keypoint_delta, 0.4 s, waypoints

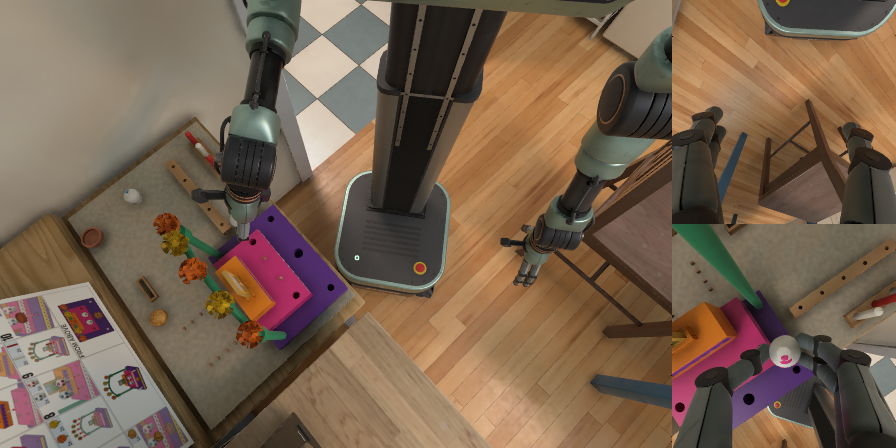R -243 678 230, -36 93 -5, -18 -2 98, 26, tips 0 -22 146, 12 21 147, -12 21 147. L 434 967 209, 13 99 1, 19 -4 98, 126, tips 0 75 145, 12 -74 147, -12 -74 147. Base. Camera 1592, -6 95 30, 100 7 0

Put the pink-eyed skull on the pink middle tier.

R500500501497499513502500483t500507498i500494498m500494498 L500500499 B485493591
